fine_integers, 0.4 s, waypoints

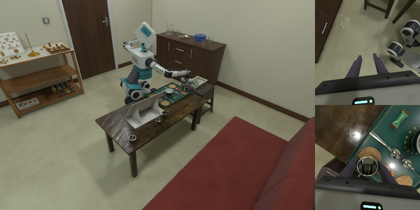R 361 -543 38, 0 0 -100, -64 77 0, 76. L 335 329 219, 18 -19 -97, -71 -71 0, 45. Base. Camera -1046 -1984 1245, 45 67 -59, 83 -55 2
36088,-54304,3809,10734,-29501,6,7556,33525,32875,21851,27868,-11551,3705,4471,0,0,0

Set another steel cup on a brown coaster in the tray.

35629,-54827,4954,10735,-29516,29,8009,33525,32876,21852,27868,-11551,3704,4471,-13,0,0
